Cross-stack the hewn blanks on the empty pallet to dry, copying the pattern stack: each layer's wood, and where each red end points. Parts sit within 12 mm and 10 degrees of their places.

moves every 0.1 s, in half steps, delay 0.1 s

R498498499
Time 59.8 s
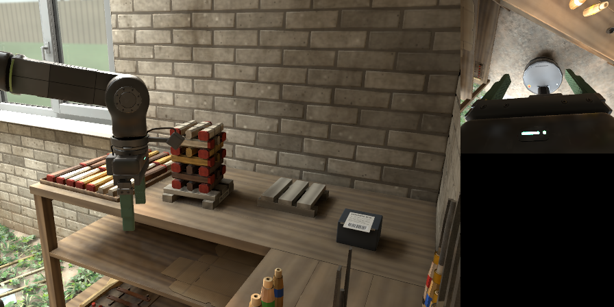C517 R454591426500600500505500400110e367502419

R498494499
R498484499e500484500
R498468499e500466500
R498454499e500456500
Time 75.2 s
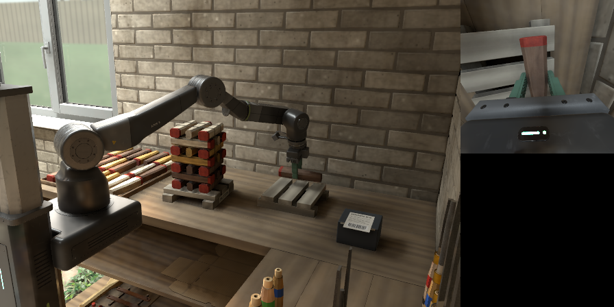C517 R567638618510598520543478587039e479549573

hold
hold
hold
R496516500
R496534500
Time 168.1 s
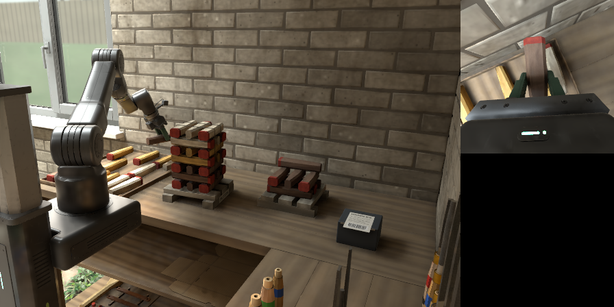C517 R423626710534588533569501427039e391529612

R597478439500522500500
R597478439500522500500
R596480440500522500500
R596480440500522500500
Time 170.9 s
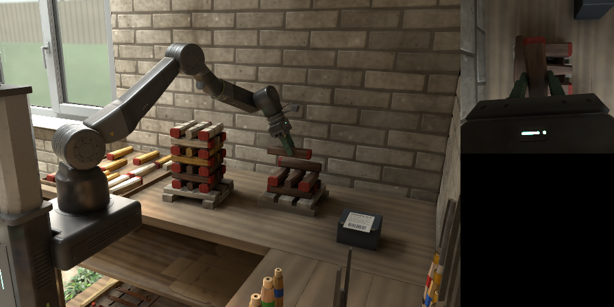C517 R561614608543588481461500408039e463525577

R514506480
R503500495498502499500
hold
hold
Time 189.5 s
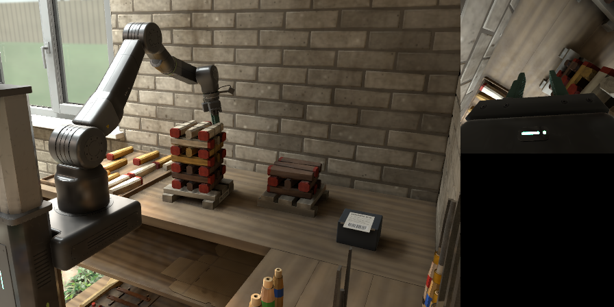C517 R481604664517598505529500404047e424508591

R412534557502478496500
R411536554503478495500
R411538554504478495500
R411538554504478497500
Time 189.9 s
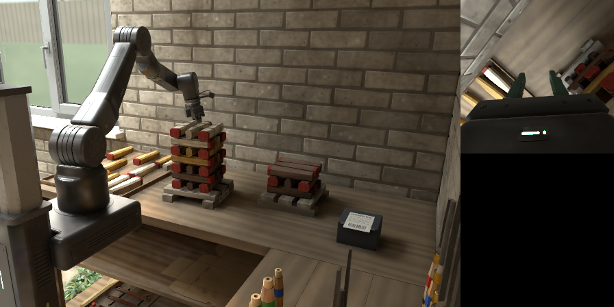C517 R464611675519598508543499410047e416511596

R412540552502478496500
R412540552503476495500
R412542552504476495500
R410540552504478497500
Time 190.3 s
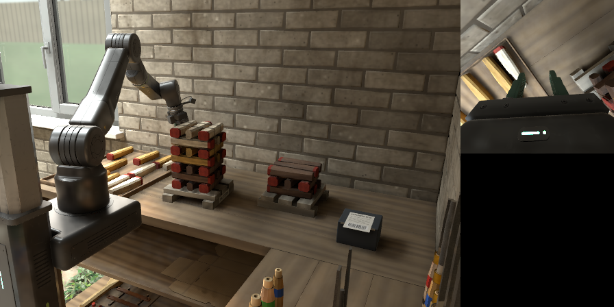C517 R444621687520597513558499419047e406516603

R412540552504478497500
R412540552506478496500
R412542552506478496500
R412540552504478497500
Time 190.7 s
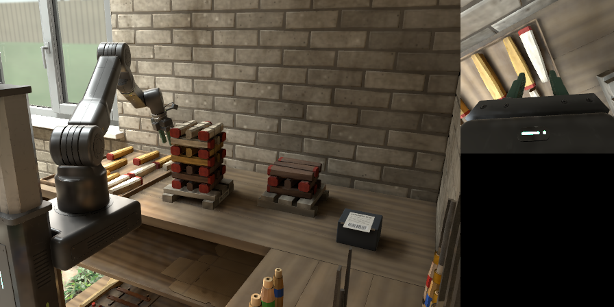C517 R424630699520596520571500429047e396525610

R412540552504478497500
R412540552505476498500
R414540552505476498500
R421536548505478498500
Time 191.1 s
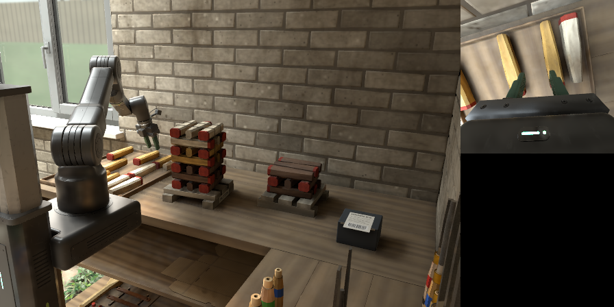C517 R404639711518595526582500443047e386536616

R438528536505482498500
R457518524503488499500
R479508512502494501500
R492500503502498501500
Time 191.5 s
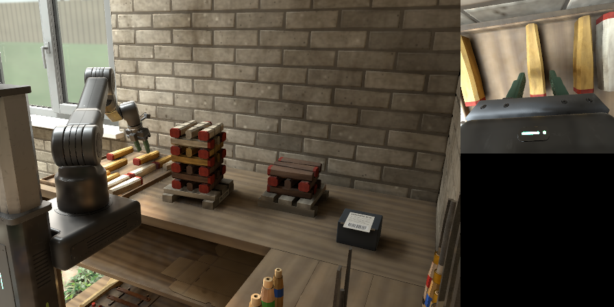C517 R392645719516594530588499453047e378547619

R501496498
hold
R502498496
hold
R502506501
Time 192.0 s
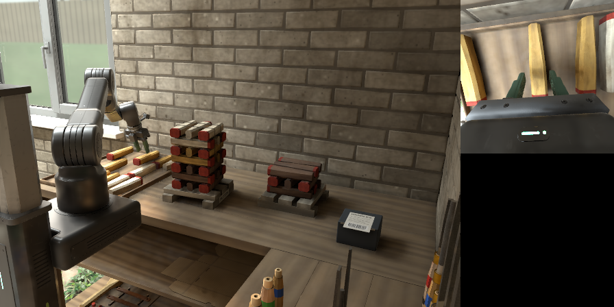C517 R392646719516594530588500453047e378548619

R506524505
R509538509
R508542511
R506534510
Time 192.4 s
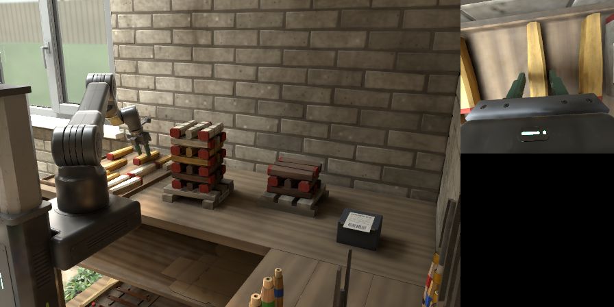C517 R393652721516594530588500453047e378553621

R505522504
R504510502
hold
hold
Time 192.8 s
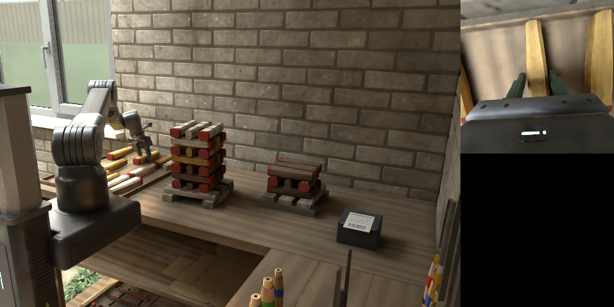C517 R394657723516594530588500453047e379559622

R501496498500500500479
hold
hold
hold
hold
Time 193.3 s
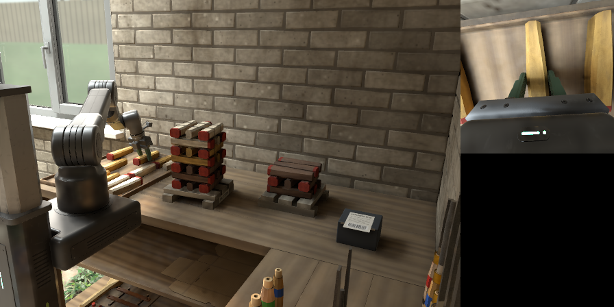C517 R394656723516594530588500453039e379559623

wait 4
R502498496
hold
hold
R502498496
hold
hold
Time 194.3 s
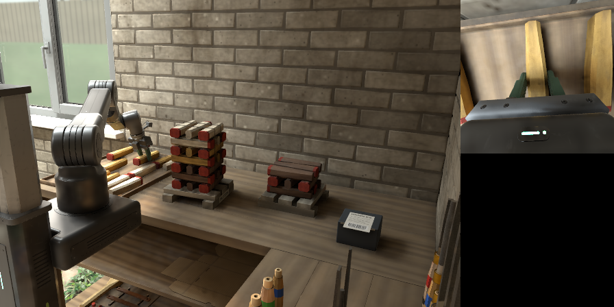C517 R394656722516594530588500453039e379559622

R502478496
R502454496
R507424495
R514410489
R536408477
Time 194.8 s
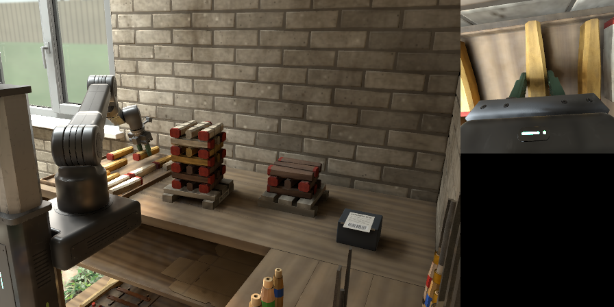C517 R395648722516594530588500453039e380552621

R555420465
R571432455
R578442449
R583448449
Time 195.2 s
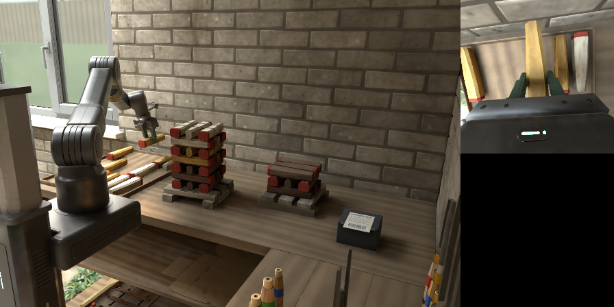C517 R406631716516594530588500453039e386535615

R584452448
R585454446500498500500
R586454447
R586456447
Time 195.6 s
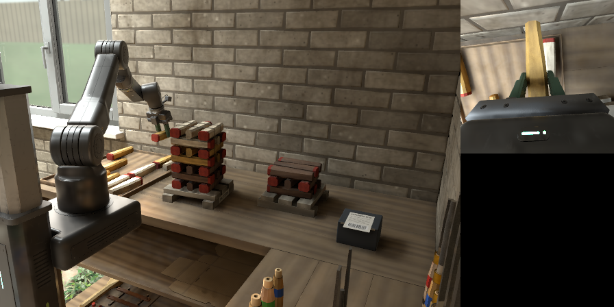C517 R424620705516594530589500454039e396521607

R586458447
R586458447
R585458446
R586460447
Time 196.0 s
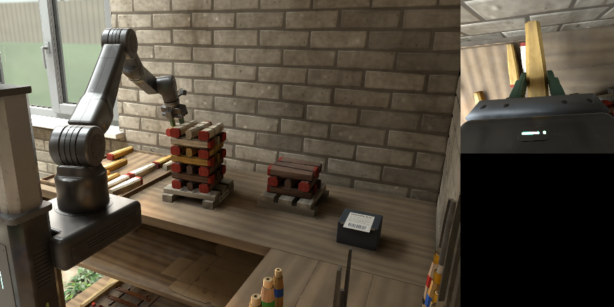C517 R443611693515594531589500454039e405512599

R587462445
R589468446
R589470446
R590478444
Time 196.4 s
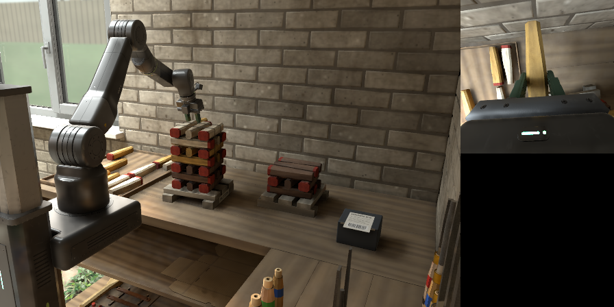C517 R462604682515594530589500454039e415505591

R591484442
R593490443
R592494445
R590496444
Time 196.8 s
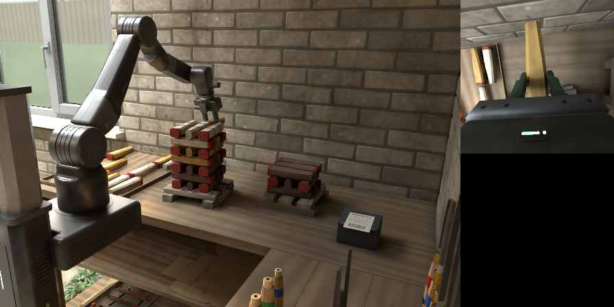C517 R483600670515594530589500454039e424503585

R591498442
R590500439501498498500
R588504439
R586504438
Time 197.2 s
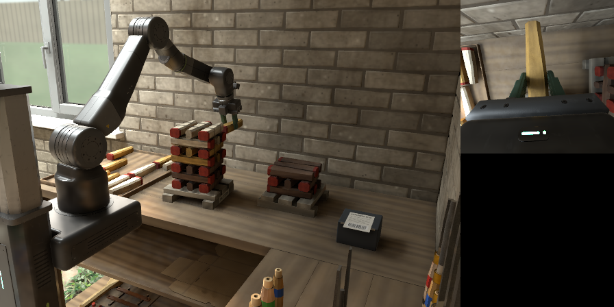C517 R503600658515594531589500455039e435504580

R585506437
R582508433
R579510430
R578512427
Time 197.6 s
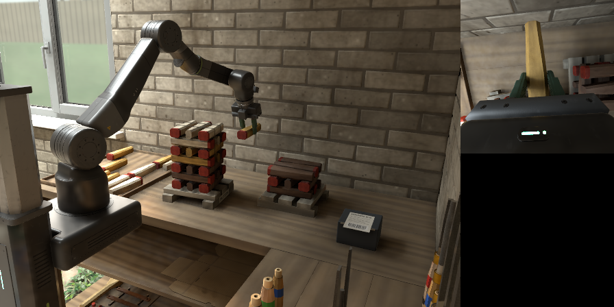C517 R522602644515594531589500455039e445507576

R577512429
R577512429
R576514428
R576514428
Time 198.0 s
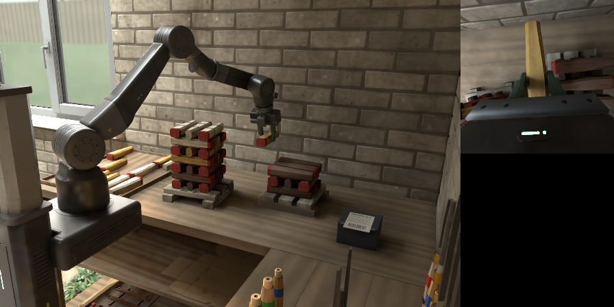C517 R540606628515594531589500455039e456511570

R574514427
R574514427
R576514428
R573514429
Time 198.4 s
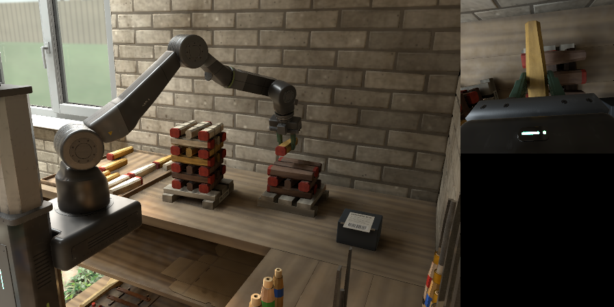C517 R557609612515594531589500455039e467518563

R569512432
R553508446
R536504462498498499500
R516500481
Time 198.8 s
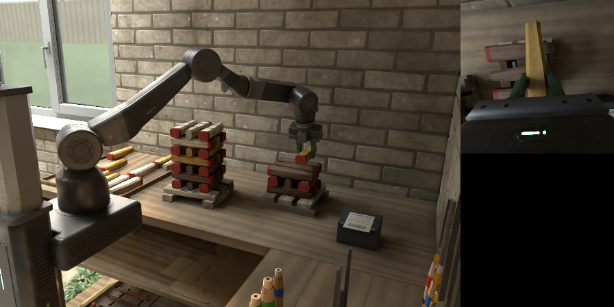C517 R572613598515594531589500455039e477528557

hold
hold
hold
hold
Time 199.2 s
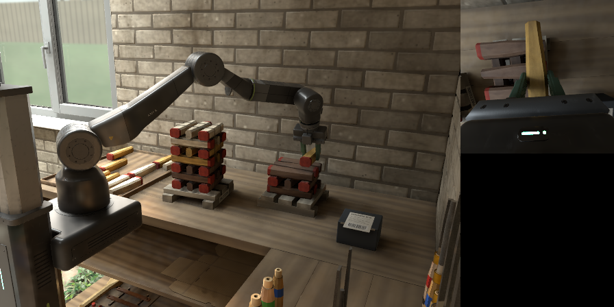C517 R575613596515594530590500456039e479530557

R498496499
R498506499
R497526501
R497534501
R497524501
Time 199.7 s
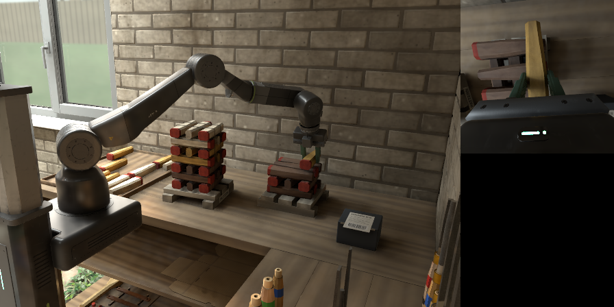C517 R575617596515594530590500456039e480531557

R498510499502500501510
R496502498502500501508
hold
hold
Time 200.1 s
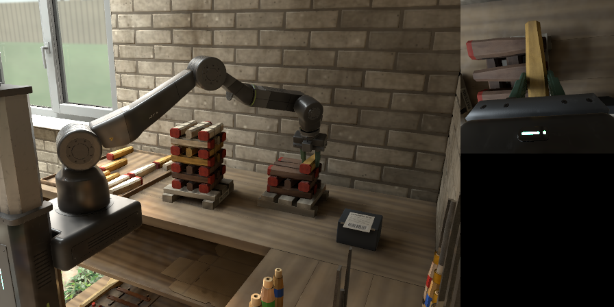C517 R575620596515594531590501456045e481533557

hold
hold
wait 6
R495498502
hold
